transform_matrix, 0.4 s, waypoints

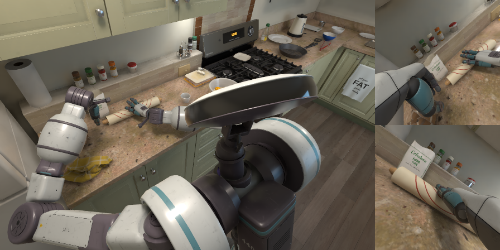R 867 -57 900, 43 2 -90, 90 3 43, 34, tips 73 129 90, 38 177 120, 6 190 125. L 789 195 1080, 1 0 -100, -98 18 -1, 28, tips 21 -34 154, 30 -82 155, 6 -82 154. Base. Camera -66 287 1796, 55 -45 -71, -60 -80 4
right matrix: -0.035 0.901 0.433 0.867 0.999 0.031 0.017 -0.057 0.002 0.433 -0.901 0.900; gripper: 0.034; thumb: 0.073 0.129 0.090; index: 0.038 0.177 0.120; middle: 0.006 0.190 0.125
left matrix: -0.183 -0.983 0.007 0.789 -0.983 0.183 -0.004 0.195 0.002 -0.007 -1.000 1.080; gripper: 0.028; thumb: 0.021 -0.034 0.154; index: 0.030 -0.082 0.155; middle: 0.006 -0.082 0.154
base: 0.000 0.000 0.000

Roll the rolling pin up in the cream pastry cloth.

right matrix: -0.034 0.907 0.420 0.888 0.999 0.037 0.002 -0.057 -0.013 0.420 -0.907 0.895; gripper: 0.036; thumb: 0.071 0.127 0.095; index: 0.037 0.177 0.120
left matrix: -0.183 -0.983 0.006 0.790 -0.983 0.183 -0.004 0.195 0.003 -0.006 -1.000 1.079; thumb: 0.021 -0.033 0.154; index: 0.030 -0.083 0.155
